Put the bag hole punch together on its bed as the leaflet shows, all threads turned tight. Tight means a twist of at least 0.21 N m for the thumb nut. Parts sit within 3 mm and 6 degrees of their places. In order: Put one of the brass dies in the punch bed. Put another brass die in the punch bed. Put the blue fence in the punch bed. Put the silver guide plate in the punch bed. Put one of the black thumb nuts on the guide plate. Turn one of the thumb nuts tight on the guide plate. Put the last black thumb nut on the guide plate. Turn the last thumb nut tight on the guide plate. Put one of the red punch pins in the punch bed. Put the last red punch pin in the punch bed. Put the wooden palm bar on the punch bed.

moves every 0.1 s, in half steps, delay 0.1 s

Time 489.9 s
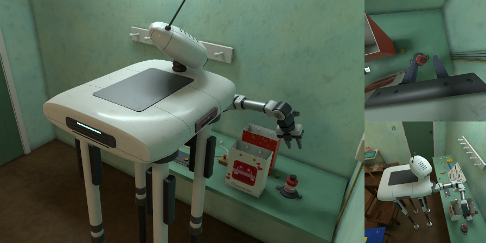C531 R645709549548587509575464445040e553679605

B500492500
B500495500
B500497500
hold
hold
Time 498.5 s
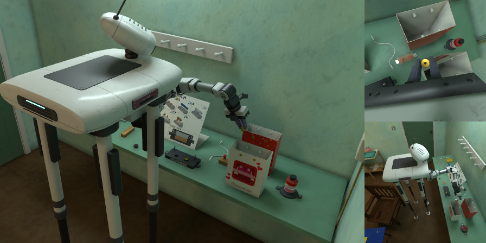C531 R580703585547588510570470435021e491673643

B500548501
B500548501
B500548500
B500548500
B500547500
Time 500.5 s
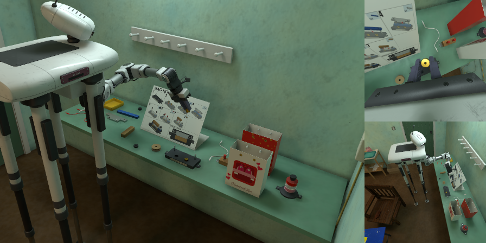C531 R515703627547588510571470436021e426673684

B500511500
B500508501
B500505500
hold
hold
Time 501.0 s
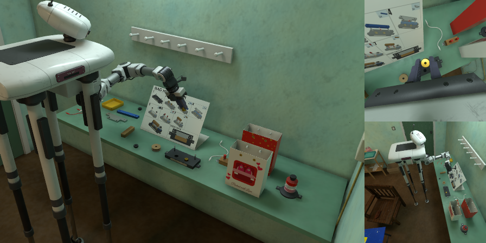C531 R512703629547588510570470436021e423673686

hold
hold
hold
R497512495502504500500
R497528487504510501500
R495548478507516504500
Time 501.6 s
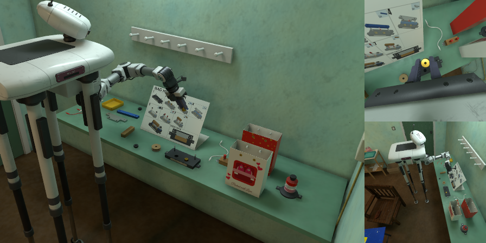C531 R511704629547588510569471434021e423674686

R492562471509522504500
R488582462511528505500
R485596457513532507500
R484606453515534508500
R485608451515536508500
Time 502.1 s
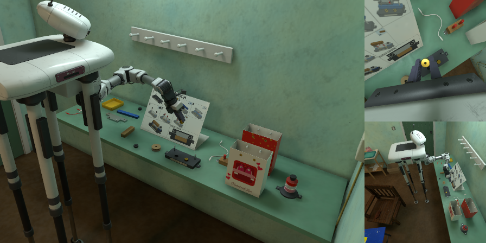C531 R509727619544589508551482416021e427681685

R484608453514536510500
R485604457514536511500
R486596464512532511500
R489584471510528511500
R491568477508524508500
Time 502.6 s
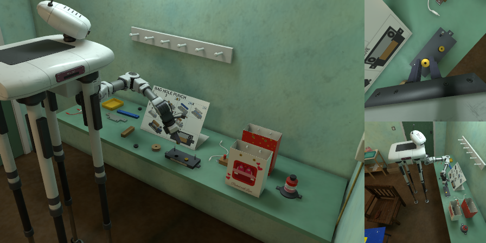C531 R505753608538592506525496403021e434689681

R493556486506518508500
R496542493503512505500
R499528498
R500514500
R500506500500500500500
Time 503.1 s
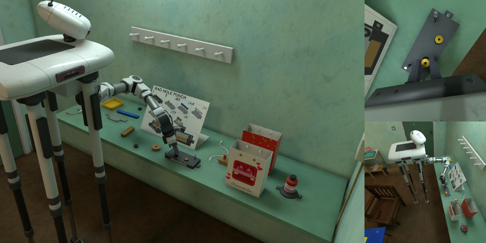C531 R504762607536593506516500401021e436692679

R500502500
hold
hold
R500502500
R502506500
R502510500
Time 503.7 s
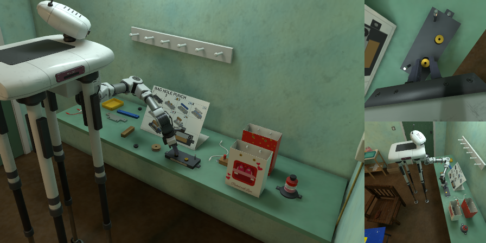C531 R504764607536593506516500401021e436693679

R500512500
R500512500
R500512500
R500512500
R500512500
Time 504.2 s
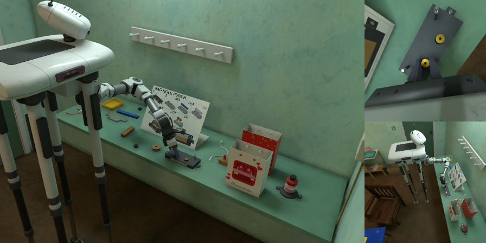C531 R504766607536593506516500401021e436694678

R502510500
R500508500
R500508500
R500508500
hold
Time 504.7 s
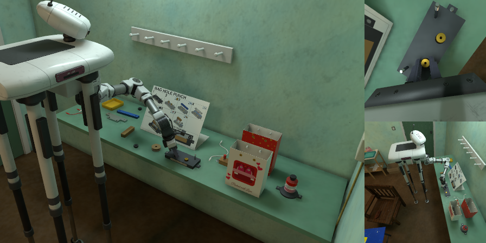C531 R504768607536593506516500401021e436695678

hold
R500500500
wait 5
R500502498500500500511
hold
hold
hold
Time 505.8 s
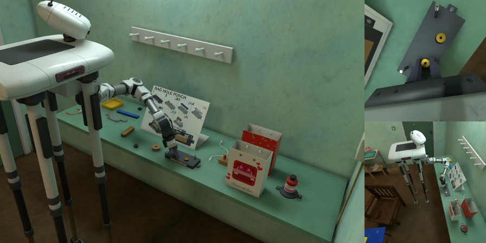C531 R504768607536593506516500401031e436695678

hold
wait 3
R500486500
R500468500500502500500
R496444509502504500500
R487428521504506501500
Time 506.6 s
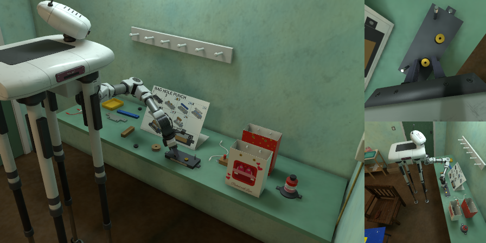C531 R504764607536593505515500401032e436691679

R469422546508508502500
R451426568510510502500
R436438588511512505500
R428452594513514505500
R423468599513514505500
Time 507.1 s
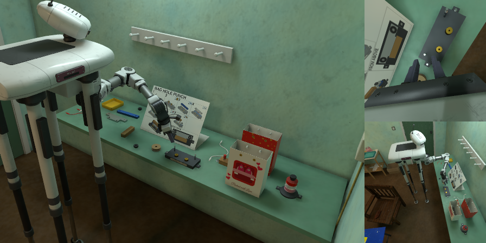C531 R493746622534593510507508401032e416676689

R420476602513512507500
R418482602511512507500
R418488602511512507500
R418492602509512506500
R420496602508512508520
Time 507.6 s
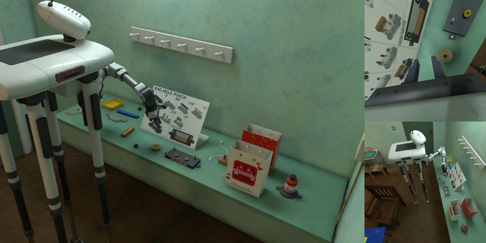C531 R473740648532594516494518402032e380666692

R420500602506512508500
R420502602507512506500
R420504604505512505500
R420508602503512505500
R424512603501512504500
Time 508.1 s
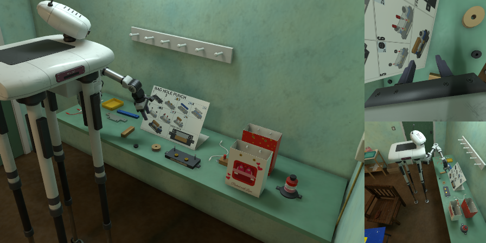C531 R451741677528594517482523404052e348660681

R426516604501512504500
R426520604499514504500
R428522602495514503500
R432526603491514502500
R435532602490514500500
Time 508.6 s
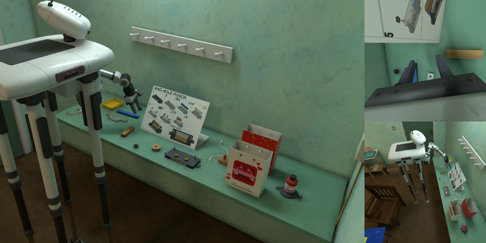C531 R434745701527595512471520406052e334662672

R439538601488516499500
R442542595484516498500
R453544585482514496500
R464546572481512493500
R477546552481512493500
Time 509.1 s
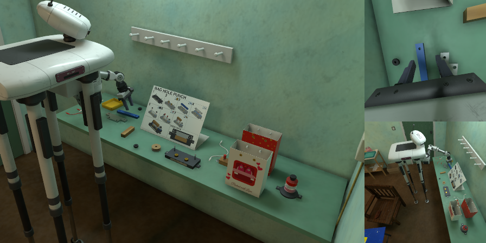C531 R420755725531595496460509409052e334677674

R485542536482510496500
R491534519488508497500
R496526507494504499500
R500514500
R500506500
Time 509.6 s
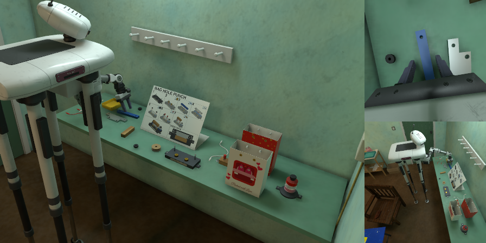C531 R417764732533593482454500411052e339685678

hold
hold
hold
R500518500500500500490
R500534500500502500500
R500542500
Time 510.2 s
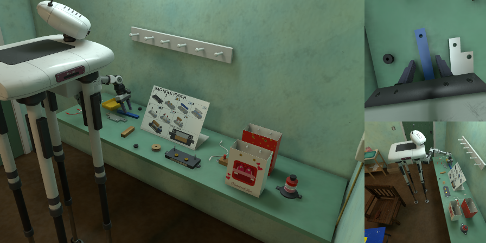C531 R417768732533593483454500411052e339687678

R500534500
R500520500
hold
hold
R500500500500500500460
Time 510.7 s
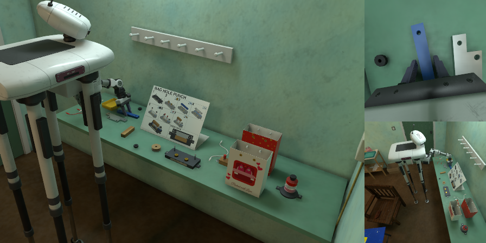C531 R417773732533593483453500412035e340690678

R500500500500500500460
R500500500500500500472
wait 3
R499486498504502501500
R497470493510502502500
R495450478518504504500
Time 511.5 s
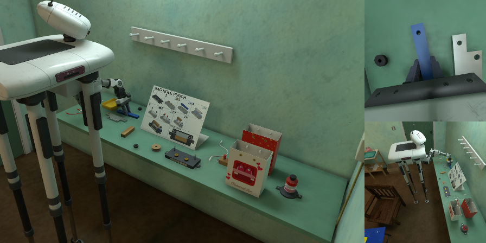C531 R417771732532593484453501412027e339687677

R493438459523504506500
R499428434525506506500
R510426416525506506500
R525430403521506505500
R539436398518506502500e480436473
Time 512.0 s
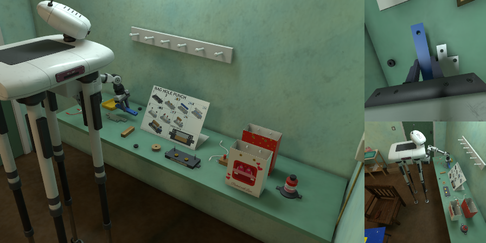C531 R417755717527596503449517416027e328668668

R552444395514506501500e497448487
R560452395512506501500
R570460397
R577466399504504499500
R585472403502504499500
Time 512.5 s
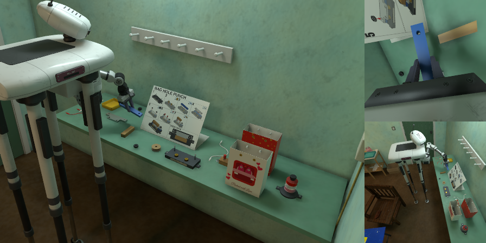C531 R434741687526596513445526421027e333657670

R589476404500504498500
R592482407497502497500
R596488408495502495500
R598492408495502495500
R600496409493502496500
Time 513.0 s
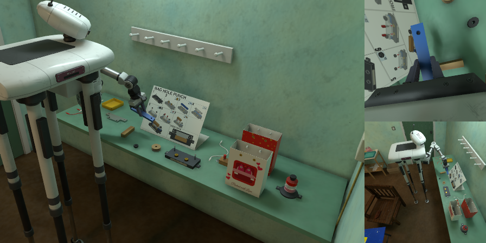C531 R457737663529595510444526422027e357656685

R601500411493502496500
R603504413491500496500
R603508413489500495500
R603512413487500495500
R600518415486500497500
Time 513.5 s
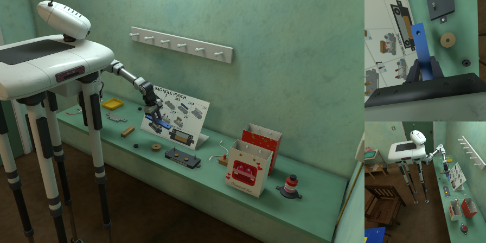C531 R483738640532595502444520420027e393663692

R600522415486500497500
R598528414484500496500
R594532415484500498500
R584536423484498498500
R572538431484498500500
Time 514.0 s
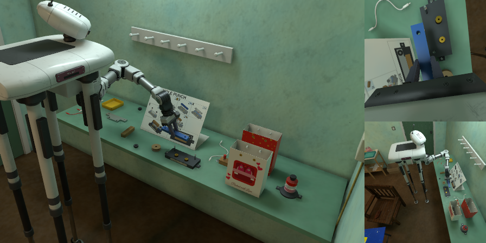C531 R508746619533594489445510417027e424675686

R553538443484498500500
R537536455487500501500
R521532474491500502500
R509526490494500501500
R500516498
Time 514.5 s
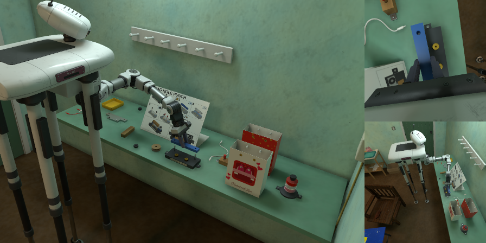C531 R516755608531593480445500416027e433684682

hold
R500500500
R500500500
hold
hold
R500500500
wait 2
R500502502
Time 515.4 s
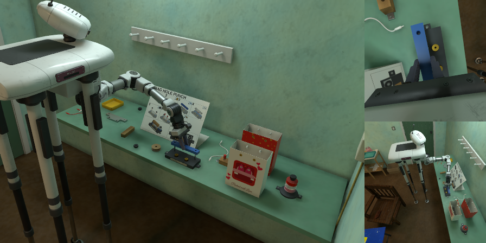C531 R516756608532593479445500416027e433685682

R497506503
R498510501
R498510500
R500512500
R500512500
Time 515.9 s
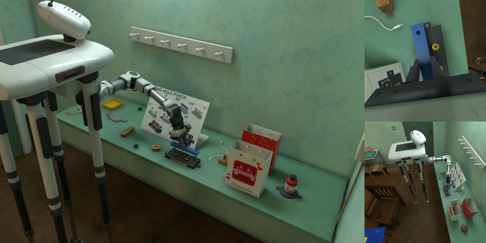C531 R516759609532593479445500416027e432686682

R500512500
R498512500
R498514501500500502500
R498512501
R498512500
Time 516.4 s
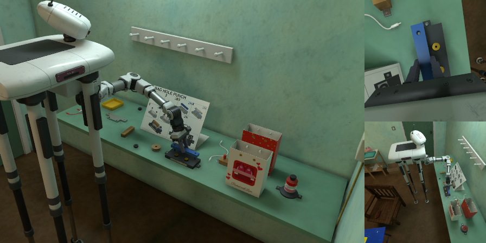C531 R516762609531593479445500417027e433688681

R498512500
R498512501
R498512501
R498512501
R498512501
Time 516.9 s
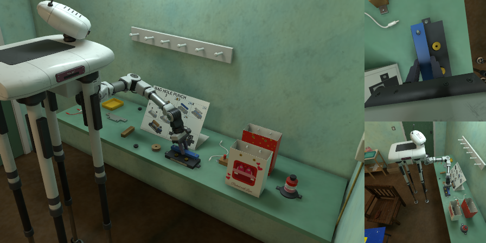C531 R516765609531593479445500417027e433689681

R498512500
R498512500
R498512501
R498510501
hold
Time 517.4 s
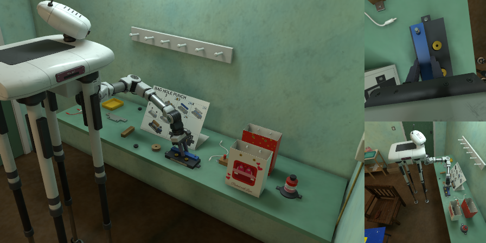C531 R516767609531593479445500417027e433691681

hold
hold
R500500500500500500500
hold
hold
hold
R500500500500500500511
R498500501
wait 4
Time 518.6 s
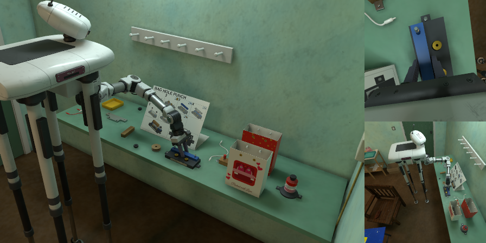C531 R516768609531593479445500417038e433691681

hold
hold
R500486500
R497470503502500499500
R486454517511498496500
R468448538521498497500
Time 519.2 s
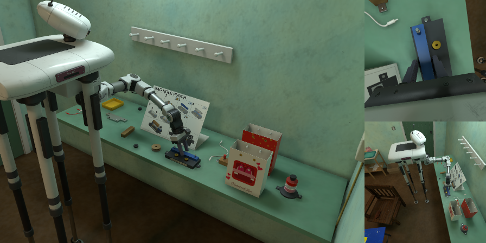C531 R515762610532593482445503416038e432687682

R445446559526498496500
R427450575525498498500
R414458584523498499500
R409466589520498501500
R407474589518498502500
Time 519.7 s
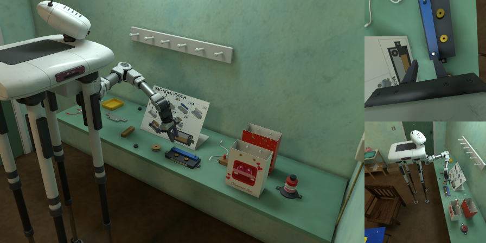C531 R496750629535594502447521418038e414672689

R404478590516498502500
R405482588514498503500
R403486590511498505500
R403492588509500504500
R403496586507500506540e369456479
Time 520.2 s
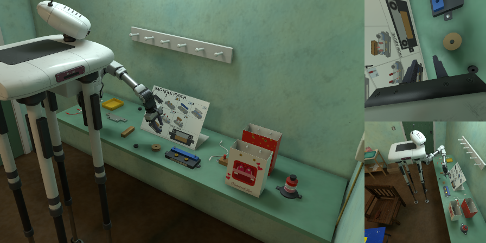C531 R469746654532594514447530421038e382661691

R403498586505498505540e372456468
R403500586505498505540
R402504586503498505532
R402506584499500504500e378502444
R402510584497500503500e380512441
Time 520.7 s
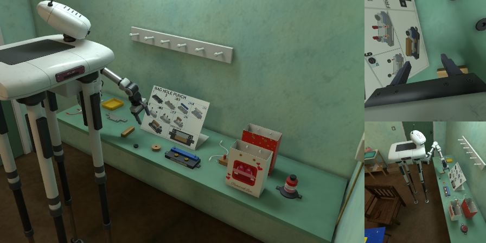C531 R447746674529594516447530421080e349653680

R402514584495498505500e399504441
R402516584493498504500
R404518582491500504500
R405522580489500502500
R405526578487500501500
